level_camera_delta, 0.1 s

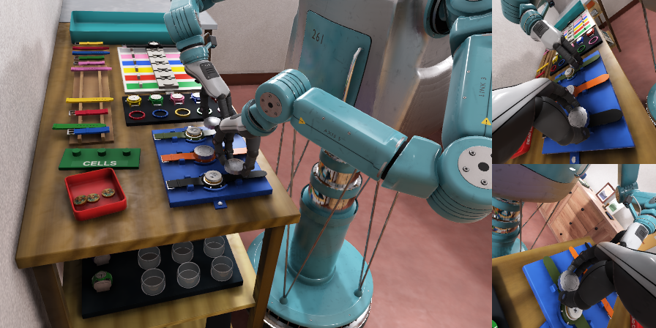R -31 443 799, 0 100 0, 67 0 -74, 38, tips 15 21 124, 24 73 125, 7 74 125. L 27 443 630, 1 100 -1, 67 -1 -74, 38, tips 15 -20 124, 23 -73 125, 6 -73 125. Base. Camera 1297, 6 57 82, 99 -11 0

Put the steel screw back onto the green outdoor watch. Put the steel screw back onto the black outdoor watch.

R481500493500482500485t501512498i500493499m500494498 L481500494501482500485t501488498i500506499m500507498 B500500500
